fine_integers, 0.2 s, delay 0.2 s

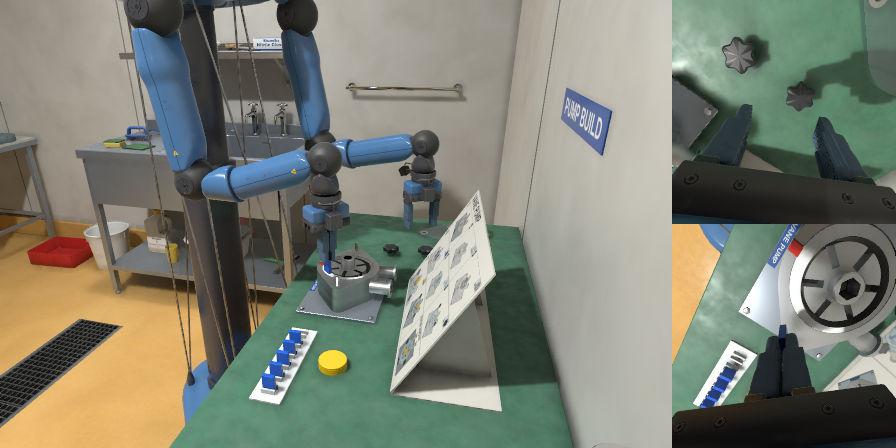R 405 -73 139, 0 -1 -100, 38 93 0, 7. L 456 284 114, 0 0 -100, 58 81 0, 66. Base. Camera 995 -783 596, -57 72 -38, 79 62 -2
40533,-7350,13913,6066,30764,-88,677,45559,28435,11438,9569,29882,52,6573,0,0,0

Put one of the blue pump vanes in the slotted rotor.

38721,2239,15656,15186,27522,31,15,45559,28439,11463,9568,29881,47,6573,6,-17,-1
